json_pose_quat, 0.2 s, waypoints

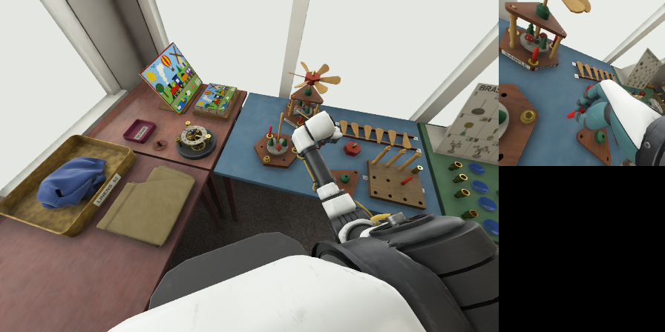R 449 -471 126, 4 -5 -100, 39 -92 6, 2, tips 15 38 124, 23 51 125, 6 57 125, -10 42 56, -22 42 51. Base. Camera 58 -28 732, 52 -18 -83, -32 -95 0
{"arm": {"position": [0.449, -0.471, 0.126], "rotation": [0.029, 0.980, 0.198, 0.015], "gripper": 0.002, "thumb": [0.015, 0.038, 0.124], "index": [0.023, 0.051, 0.125], "middle": [0.006, 0.057, 0.125], "ring": [-0.010, 0.042, 0.056], "little": [-0.022, 0.042, 0.051]}, "base": [0.000, 0.000, 0.000]}

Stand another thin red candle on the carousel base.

{"arm": {"position": [0.482, -0.435, 0.122], "rotation": [0.025, 0.969, 0.245, 0.013], "gripper": 0.000, "thumb": [0.015, 0.056, 0.117], "index": [0.021, 0.043, 0.121], "middle": [0.006, 0.044, 0.118], "ring": [-0.010, 0.043, 0.056]}}
